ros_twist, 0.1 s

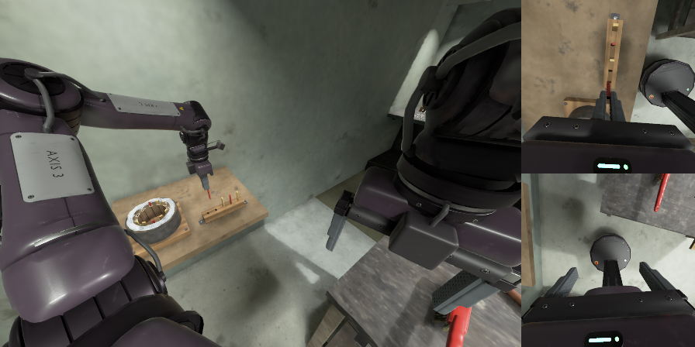R 308 4 377, 0 0 -100, 0 -100 0, 110. L 413 545 177, 1 1 -100, -32 -95 -1, 6. Base. Camera 125 56 600, 65 50 -57, 61 -79 0

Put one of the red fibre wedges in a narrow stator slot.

right_twist: {linear: {x: -0.002, y: 0.003, z: 0.000}, angular: {x: 0.00, y: 0.00, z: 0.00}}
right_gripper: {position: 0.110}
left_twist: {linear: {x: -0.169, y: 0.138, z: 0.055}, angular: {x: -0.04, y: 0.03, z: -0.01}}
left_gripper: {position: 0.000}
cmd_vel: {linear: {x: 0.000, y: 0.000}, angular: {z: 0.00}}
